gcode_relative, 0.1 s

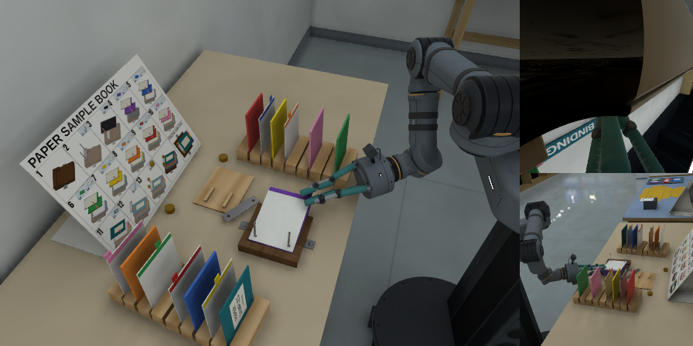R 493 31 60, 90 41 -16, -40 65 -65, 16. Base. Camera 514 709 832, 9 -69 -72, -99 -13 0

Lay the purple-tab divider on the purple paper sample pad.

G91 G1 X-6.1 Y-6.1 Z-0.3
